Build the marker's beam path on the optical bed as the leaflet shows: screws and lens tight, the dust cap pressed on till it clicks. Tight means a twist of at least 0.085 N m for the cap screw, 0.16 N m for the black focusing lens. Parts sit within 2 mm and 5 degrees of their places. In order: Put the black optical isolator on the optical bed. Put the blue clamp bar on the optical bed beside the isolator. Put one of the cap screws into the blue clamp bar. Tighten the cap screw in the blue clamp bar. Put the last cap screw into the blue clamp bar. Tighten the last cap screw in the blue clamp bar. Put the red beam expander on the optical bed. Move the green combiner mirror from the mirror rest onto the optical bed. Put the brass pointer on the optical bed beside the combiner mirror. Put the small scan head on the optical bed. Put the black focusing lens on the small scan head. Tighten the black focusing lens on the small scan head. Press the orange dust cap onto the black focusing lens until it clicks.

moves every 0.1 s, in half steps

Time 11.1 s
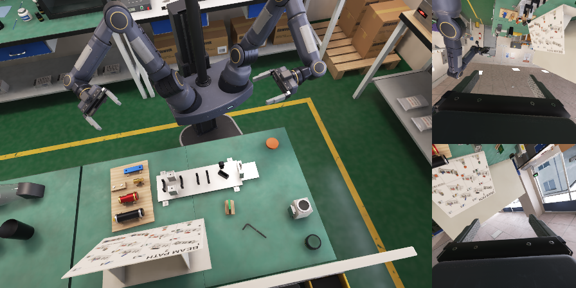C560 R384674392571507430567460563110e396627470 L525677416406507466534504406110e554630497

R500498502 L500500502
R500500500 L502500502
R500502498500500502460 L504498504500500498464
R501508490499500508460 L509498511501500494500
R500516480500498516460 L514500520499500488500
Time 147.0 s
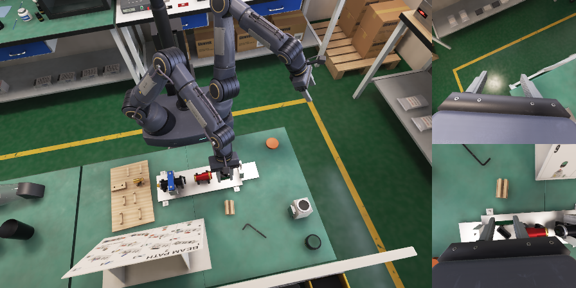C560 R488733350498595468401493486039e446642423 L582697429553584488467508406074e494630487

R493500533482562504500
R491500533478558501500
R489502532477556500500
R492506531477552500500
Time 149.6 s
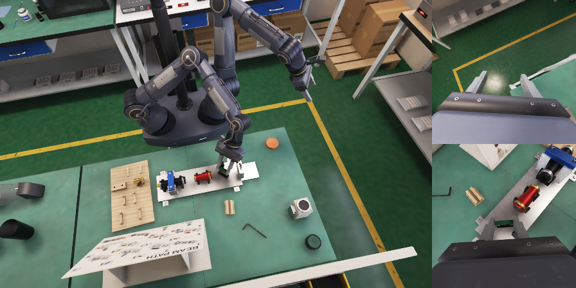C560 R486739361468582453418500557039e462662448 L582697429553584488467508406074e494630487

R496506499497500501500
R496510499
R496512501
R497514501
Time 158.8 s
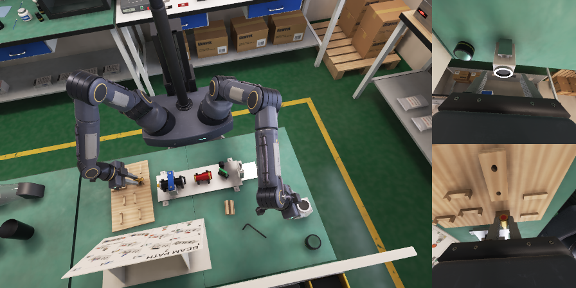C560 R388749357544589510478500598018e386632389 L557729320556582511480500598074e524657388

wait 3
R500496500
R500488500
R501482503
R503474503496496501500
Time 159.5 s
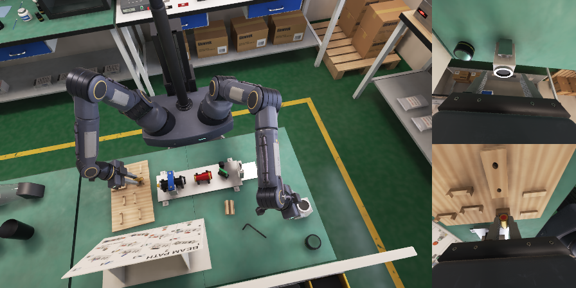C560 R389746357544589510478500597018e385631391 L557729320556582511480500598074e524657388

R509468505492488499500
R518466508487478500500
R526466511481468500500
R536472512472456501500
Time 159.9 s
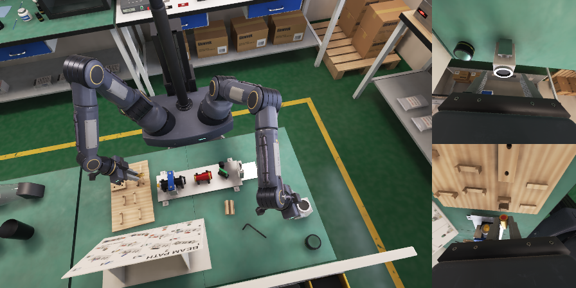C560 R393739358542590507459512590018e383627401 L557729320556582511480500598074e524657388

R544476515466444501500
R547482516463438502500
R549484517463436502500
R551484518465436505500
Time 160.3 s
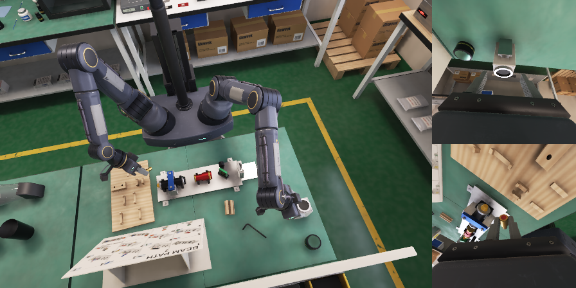C560 R402736361539592502427530561018e376624413 L557729320556582511480500598074e524657388

R551486518465436505500
R551488518464434507500
R551488518466434507500
R551490518468436508500
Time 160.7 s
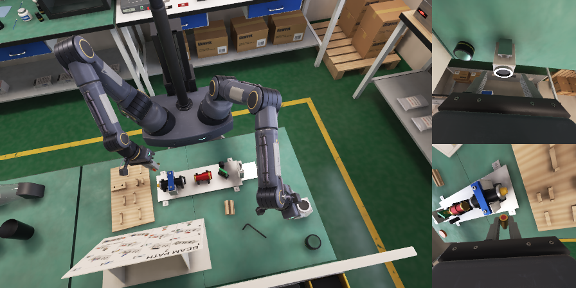C560 R415733365534594495406535502018e371624420 L557729320556582511480500598074e524657388

R550492519467434510500
R549492519466434512500
R549494517468434512500
R551494517470432513500
